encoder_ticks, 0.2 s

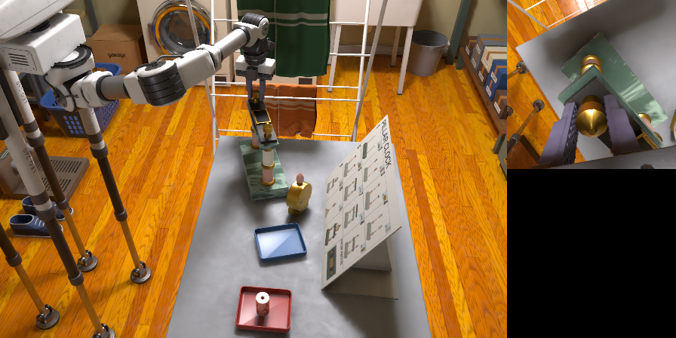R joints 21 109 -89 97 -71 89 -13, 689 251 237, 0 0 -100, 100 -2 0, 27. Torso joints 656. Camera 1056 -924 1005, -23 72 -66, 96 29 -2
2291,3290,1040,3156,1241,3060,1900,27,656

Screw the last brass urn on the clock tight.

2294,3296,1036,3158,1246,3055,2210,0,657
